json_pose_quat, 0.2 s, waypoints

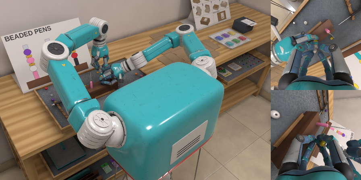R 461 -27 101, 49 69 -53, 80 -10 60, 11, tips 0 -13 122, 12 0 123, 0 12 123, -13 0 123. L 463 -22 179, -1 -1 -100, -4 100 -1, 20, tips 0 17 123, 17 0 123, 0 -17 123, -17 0 123. Base. Camera -418 564 930, 56 -52 -65, -65 -76 6
{"right": {"position": [0.461, -0.027, 0.101], "rotation": [0.041, -0.564, -0.670, -0.480], "gripper": 0.011, "thumb": [0.000, -0.013, 0.122], "index": [0.012, 0.000, 0.123], "middle": [0.000, 0.012, 0.123], "ring": [-0.013, 0.000, 0.123]}, "left": {"position": [0.463, -0.022, 0.179], "rotation": [0.004, 0.022, -1.000, 0.003], "gripper": 0.020, "thumb": [0.000, 0.017, 0.123], "index": [0.017, 0.000, 0.123], "middle": [0.000, -0.017, 0.123], "ring": [-0.017, 0.000, 0.123]}, "base": [0.000, 0.000, 0.000]}

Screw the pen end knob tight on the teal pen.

{"right": {"position": [0.461, -0.026, 0.101], "rotation": [0.042, -0.564, -0.670, -0.481], "gripper": 0.000, "thumb": [0.000, -0.008, 0.120], "index": [0.002, 0.000, 0.118], "middle": [0.000, 0.002, 0.118], "ring": [-0.003, 0.000, 0.118]}, "left": {"position": [0.464, -0.022, 0.179], "rotation": [0.004, 0.020, -1.000, 0.004], "gripper": 0.017, "thumb": [0.000, 0.014, 0.123], "index": [0.015, 0.000, 0.123], "middle": [0.000, -0.014, 0.123], "ring": [-0.015, 0.000, 0.123]}}
